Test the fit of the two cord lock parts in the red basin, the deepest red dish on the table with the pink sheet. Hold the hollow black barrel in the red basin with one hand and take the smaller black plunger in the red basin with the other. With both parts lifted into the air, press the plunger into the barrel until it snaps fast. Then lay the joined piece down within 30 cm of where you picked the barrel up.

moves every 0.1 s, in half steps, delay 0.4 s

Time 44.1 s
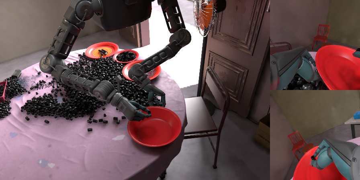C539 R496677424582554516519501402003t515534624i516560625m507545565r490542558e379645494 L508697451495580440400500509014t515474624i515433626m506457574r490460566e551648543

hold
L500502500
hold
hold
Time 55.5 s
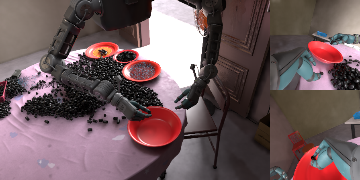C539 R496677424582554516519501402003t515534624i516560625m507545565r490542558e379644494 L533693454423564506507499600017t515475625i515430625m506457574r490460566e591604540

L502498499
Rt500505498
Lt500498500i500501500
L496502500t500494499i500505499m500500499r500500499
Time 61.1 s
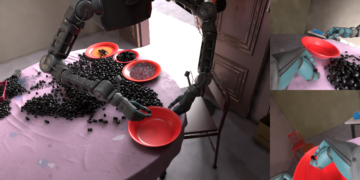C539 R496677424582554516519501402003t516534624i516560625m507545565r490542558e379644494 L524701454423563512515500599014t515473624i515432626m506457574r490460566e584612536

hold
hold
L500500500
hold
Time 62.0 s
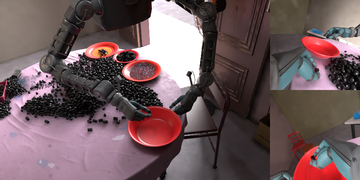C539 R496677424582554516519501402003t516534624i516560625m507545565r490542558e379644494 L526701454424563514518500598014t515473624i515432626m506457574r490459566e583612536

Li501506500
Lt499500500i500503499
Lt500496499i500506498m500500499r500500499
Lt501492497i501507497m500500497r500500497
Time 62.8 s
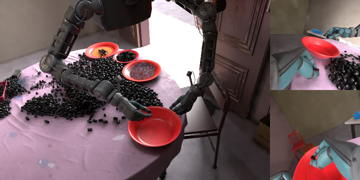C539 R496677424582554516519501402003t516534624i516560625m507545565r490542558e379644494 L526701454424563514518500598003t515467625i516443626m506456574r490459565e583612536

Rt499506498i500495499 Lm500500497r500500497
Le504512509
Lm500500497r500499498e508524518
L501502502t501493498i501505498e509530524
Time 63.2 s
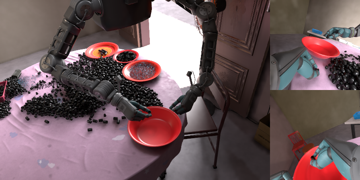C539 R496677424582554516519501402003t516534624i516560625m507545565r490542558e379644494 L526701454424563514518500598002t515467624i516443626m506456570r490459561e583612536

Lt501495499i501504499r500499500e508532527
Lm500500501r500500501e506532522
Lr500500502e504532522
Lt500495499e502532523
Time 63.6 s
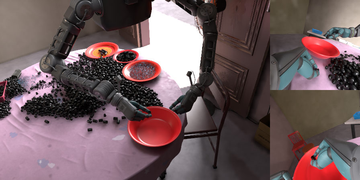C539 R496677424582554516519501402003t515535624i515561626m507545565r490542558e379644494 L526701454424563514518500598002t515467624i516443626m506456567r490459558e584614538

L501502502e500534524
Le498534523
Le495536522
Le490536522
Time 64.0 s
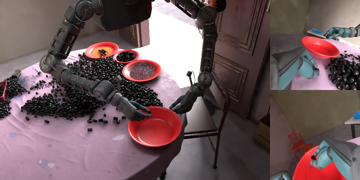C539 R496677424582554516519501402003t515535624i515561626m507545565r490542558e379644494 L526701454424563514518500598002t516466624i516442626m506456567r490459559e585620542

Le489536523
Lt500494498i500506498e486538522
L499502503i500507498r500500499e485538520
L499502503t501493498m500500499e483538519
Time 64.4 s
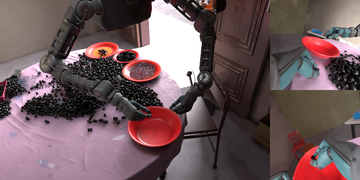C539 R496677424582554516519501402003t515535624i515561626m507545565r490542558e379644494 L526701454423563513518501598003t516466625i516442626m506456567r490458560e585627547

Li501508498m500500498r500499498e478540519
Lt500493498i501508497e473540517
L497504504502502499500e468540517
Lr500500499e465540514
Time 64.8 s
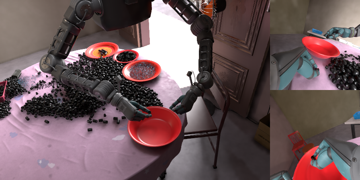C539 R496677424582554516519501402003t515535624i515561626m507545565r490542558e379644494 L526700454423563513518501598002t516466624i516442626m506456567r490458560e583635551

Le462538513
Le459536512
L497504504500500500500e456534510
L497498504e468524508
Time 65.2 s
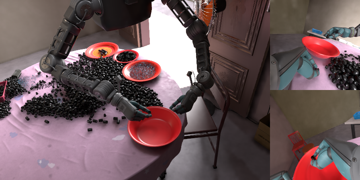C539 R496677424582554516519501402003t515535624i515561626m507545565r490542558e379644494 L526700454424563514518500598002t516466624i516443626m506456565r490457558e578642555

L497490504e487510506
L499474503499502498500
L500458500497504495500t500494498i501505498m500500499
L499448498491506486500t500496499i500503499m501500500r500500501
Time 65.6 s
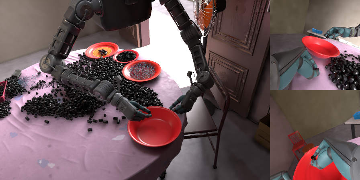C539 R496677424582554516519501402003t515535624i515561626m507545565r490542558e379644494 L526700454424563514518500598002t516466624i516443625m506456565r490458557e570650558

R500500500500498500500 L496448497486510475500t499500500i500501500m500500501r500501502
R500500500501496502500 L493444499484512470500t499504502i499495502m500501505r500502505e521488503
R500500500499494503500 L489440496485514472500t500499501i500500501m500501509r500502508e490506498
L491460495490508483500i500502501e479514499
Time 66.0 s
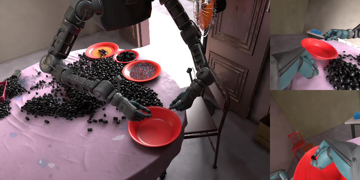C539 R496677424582554517519501402003t515535624i515561626m507545565r490542558e379644494 L527696454425564514518500598000t516462623i517447624m506456565r490458557e570650559

Rt501505499i501493498 L495484498t500495500e486508498
R500500500 L501500502t500496500i500503500
Lt500496500
Lt500496499i501506498
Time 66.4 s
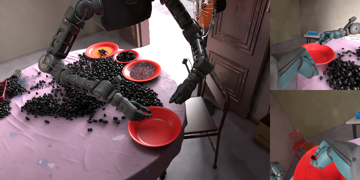C539 R496677424581555519522501402003t515535624i515561626m507545565r490542558e378643492 L526684454440579511528507596000t515463624i516445625m507457572r490460564e573649560

Lt501492498i502510497m500500497r500500497
Lt500495498i501506498
Lm500500497r500500497
Lt500496499m500500497r500499498
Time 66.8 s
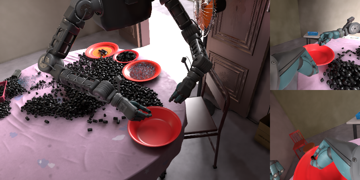C539 R496677424581555519522501402003t515535624i516560625m507545565r490542558e378642491 L526683454441580511528507596000t515459625i516447626m507457574r490460566e571650560

L497496499498500501500t500497499i500501500m500500499r500499499
L494492496495502503500i500499500m500500501r500500501
L489486494490502507500m500500503r500501502e503498501
L483478492487504510500t501494498i501502499r500500502e505498502
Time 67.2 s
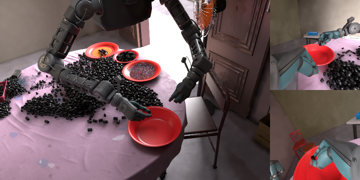C539 R496677424581555519522501402003t515535624i516560625m507545565r490542558e378642491 L526683454441580511528507596000t515460625i517450625m507457571r490460563e571650560

L481470491484504512500t500496499i501500500r500500501e507498501
L475464490480504514500i500499500r500500501e505498502
L474458488475502516500t500497499e506496504
L474452486474502519500m500500501r500500501e506498504
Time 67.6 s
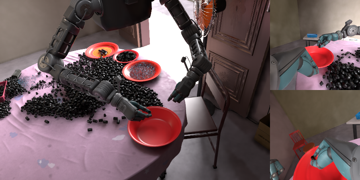C539 R496677424581555519522501402003t515535624i516560625m507545565r490542558e378642491 L524681453439579508528513595000t515461625i517450625m507457572r490460564e571650560

L477448484472498520500e506498504
L478444482470496521500e506498504
L483440482469492523500e509496505
L488440479472488524500e509496505
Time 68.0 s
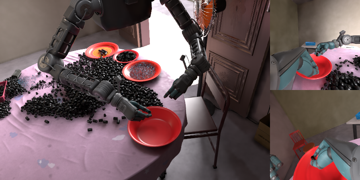C539 R496677424581555519522501402003t515535624i516560625m507545565r490542558e378642491 L519673450431572498529530591000t515461625i517450625m507457573r490460565e573649560

L494440478473484523500e509496505
L502444477477480522500e509496505
L510452475481476520500e510496507
L517462474487472519500e510496507
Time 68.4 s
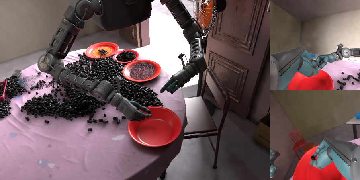C539 R496677424581555519522501402003t515535624i516560625m507545565r490542558e378642491 L514661446421559482519552583000t515462625i517450625m507457573r490460565e574649561

L522476476492470517500e511496508
L527492477501468515500e511496508
L529506477508466512500e511496508
L528520480515468508500e510496507
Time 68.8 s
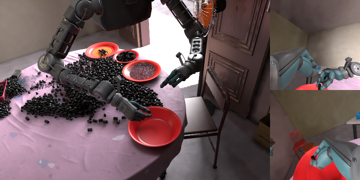C539 R496677424581555519522501402003t515535624i516560625m507545565r490542558e378642491 L515649440418543462499565576000t515462625i517450625m507457573r490460565e576647562

L527536483521470503500
L525548488528472498500e504498503
L519560493533476495500e501500502
L514570502538482491500e500500500
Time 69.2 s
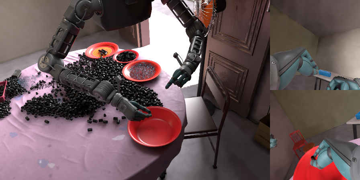C539 R496677424581555519522501402003t515535624i516560625m507545565r490542558e378642491 L521648435425536444475562574000t514462625i517450625m507457573r490460565e579646563

L508576512541488488500e500500500
L506574522542496485500e504498500
L506570528542502485500e506496499
L505564535540508486500e509492500
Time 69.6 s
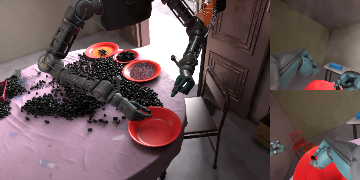C539 R496677424581555519522501402003t515535624i516560625m507545565r490542558e378642491 L526659432437549441462547580000t514462625i517450625m507457573r490460565e580646564

L502558541537514485500t500497499e509490500
L497550546533518487500i500498500e509492500
L493542547531520490500e509492500
L491534546527522492500i500499500e509492500
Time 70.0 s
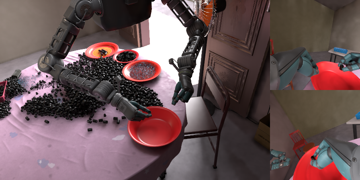C539 R496677424581555519522501402003t515535624i516560625m507545565r490542558e378642491 L527675438444571457464527590000t514462625i517450625m507457573r490460565e580646564

L492526544523522493500e508494498
L492520539520520495500m500500499r500500499e506496499
L492514535517518499500e504496500
L491510528513514499500
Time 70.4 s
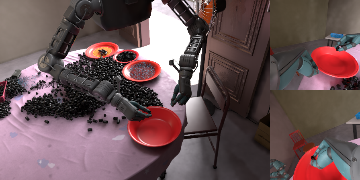C539 R496677424581555519522501402003t515535624i516560625m507545565r490542558e378642491 L527686448447583481478507597000t514462625i517450625m507457573r490460565e582644565

L494506520509512500500
L495504513506508499500
hold
hold
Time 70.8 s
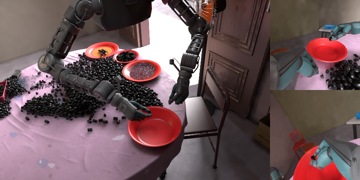C539 R496677424581555519522501402003t515535624i516560625m507545565r490542558e378642491 L525690457448585500491495599000t514462625i517450625m507457573r490460564e583643565

L500500500
Li500498500
hold
hold
hold
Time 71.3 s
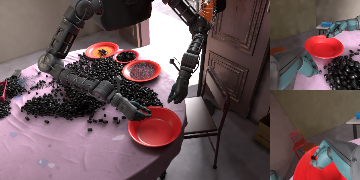C539 R496677424581555519522501402003t515535624i516560625m507545565r490542558e378642491 L524690459448585505496491600000t514462625i517450625m507457572r490460564e584643565

L497502499t500498499i500497501
L495504498t500504499i499490501m500500501r500500501
L490508498t500511499i498483501
L486512498t500513500i498483500m500500502r500500502
L481516498500502500500i498489498r500500501
L478520495t500504500i499496499
L480522496
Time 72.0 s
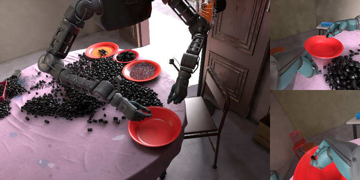C539 R496677424581555519522501402003t515535624i516560625m507545565r490542558e378642491 L524691459448585505496491600000t514462624i517448626m507457573r490460564e583643565

L485524496t501499500
L493522499
L496518500
L498514501
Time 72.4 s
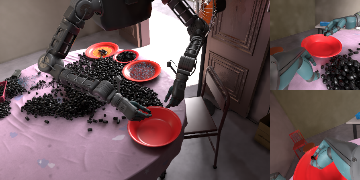C539 R496677424581555519522501402003t515535624i516560625m507545565r490542558e378642491 L520694458448585506497491600015t514474624i515432626m507457575r490460566e581644563

L500512500
L500508500
hold
Lt500499501i500501500
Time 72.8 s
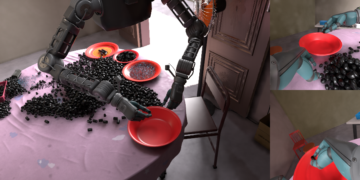C539 R496677424581555519522501402003t515535624i516560625m507545565r490542558e378642491 L518698458448585506497491600014t515473624i515432626m507457575r490460566e579646563

hold
hold
hold
hold
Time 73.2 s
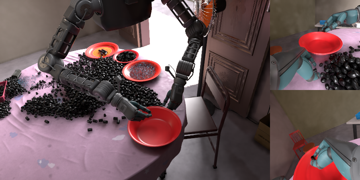C539 R496677424581555519522501402003t515535624i516560625m507545565r490542558e378642491 L518700458448585506497491600014t515473624i515432626m507457575r490460566e578646563

hold
hold
hold
hold
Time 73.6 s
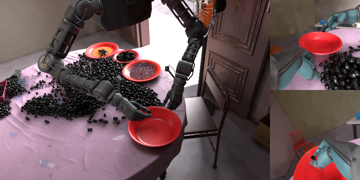C539 R496677424581555519522501402003t515535624i516560625m507545565r490542558e378642491 L518700458448585506497491600013t515472625i515433626m507457575r490460566e578646563

hold
hold
hold
hold
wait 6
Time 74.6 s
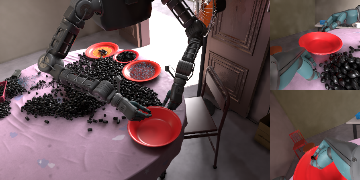C539 R496677424581555519522501402003t515535624i516560625m507545565r490542558e378642491 L518700458448585506497491600013t515472625i515433626m507457575r490460566e578646563

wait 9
L500502500
L500504500
L500504500
hold
hold
Li499500500
hold
hold
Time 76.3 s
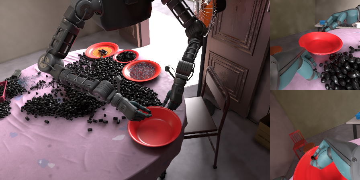C539 R496677424581555519522501402003t515535624i516560625m507545565r490542558e378642491 L518700458448585505497492600012t515472625i515434626m507457575r490460566e578646563

L501502502496500500500
L501500502491500500500
L502500504489500501500
L501502502491500500500
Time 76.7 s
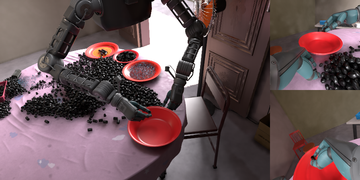C539 R496677424581555519522501402003t515535624i516560625m507545565r490542558e378642491 L518700458448585505497492600012t515473625i515434625m507457575r490460566e578646563

hold
hold
Lt499500499
hold
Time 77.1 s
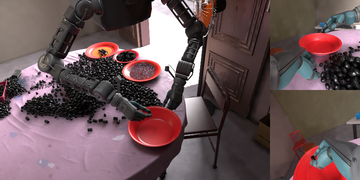C539 R496677424581555519522501402003t515535624i516560625m507545565r490542558e378642491 L518700458448585501497497600012t515473625i515434626m507457575r490460566e579647565

hold
Lt500496500i501504500
Li501506500
Lt500496500
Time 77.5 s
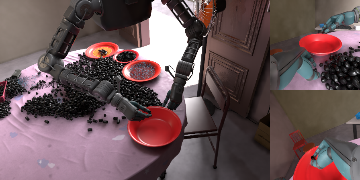C539 R496677424581555519522501402003t515535624i516560625m507545565r490542558e378642491 L518700458448586500497499600013t515473625i515434626m507457575r490460566e579647565

Lt500496500i500506500
Rt500506498 L500500500t500496500i500505500
Lt500496500i501506500
Lt500497499i501504499
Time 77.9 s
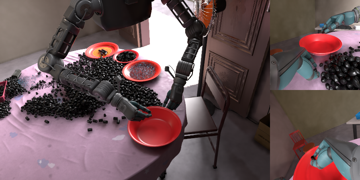C539 R496677424581555519522501402003t515535624i516560625m507545565r490542558e378642491 L518700458448586499497499600007t515470624i516438626m507457575r490460566e579647565

Lt500493498i501507497m500500497r500500498
Lt500496498i500504498r500500497
Lm500500497r500500497
Lm500500497r500500497
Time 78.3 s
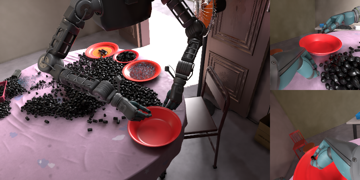C539 R496677424581555519522501402003t515535624i516560625m507545565r490542558e378642491 L518700458448586500497499600003t515468625i516442626m507457575r490460566e579647565

Lm500500497
hold
Lm500500498r500499499
L500498500
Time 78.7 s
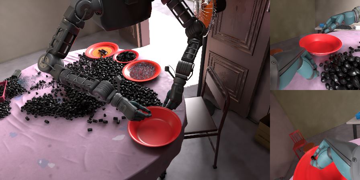C539 R496677424581555519522501402003t515535624i516560625m507545565r490542558e378642491 L518700458448586500497499600003t515468624i516443625m507457571r490460563e579647565

L500496500
L500492500
L500492500
L500492500
L500494500
hold
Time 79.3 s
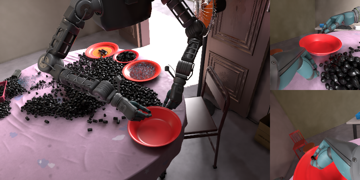C539 R496677424581555519522501402003t515535624i516560625m507545565r490542558e378642491 L518700458448586500497499600003t515468624i516443625m507456568r490459561e579647566

hold
hold
L503494501499500503500
R501500502501500497500 L503484501498500505500
